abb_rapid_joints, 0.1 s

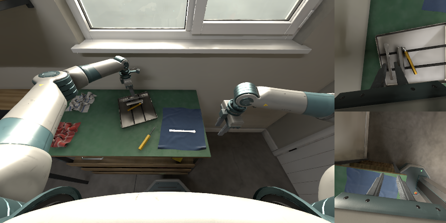R joints 76 61 -89 134 -103 87 -16, 432 -288 142, 0 0 -100, -100 1 0, 46. L joints 80 28 -94 58 84 -74 -39, 781 271 83, 8 0 -100, -94 -33 -7, 28. Torso joints 771. Base. Head 0 52. Camera 132 0 688, 61 0 -79, 0 -100 0
T_ROB_R: MoveAbsJ [76.2,61.2,-89.1,134.0,-102.9,86.6,-16.4], vmax, fine, tool0;
T_ROB_R: g_MoveTo 46.1;
T_ROB_L: MoveAbsJ [79.9,28.2,-93.7,58.5,84.4,-73.9,-39.3], vmax, fine, tool0;
T_ROB_L: g_MoveTo 28.4;
Set_torso [770.6];
Set_base [0.0,0.0,0.0];
Set_head [0.1,52.0];

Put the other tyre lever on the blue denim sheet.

T_ROB_L: MoveAbsJ [78.2,27.6,-93.6,56.0,83.6,-71.8,-40.1], vmax, fine, tool0;
Set_base [0.0,0.1,0.0];
Set_head [0.2,52.0];
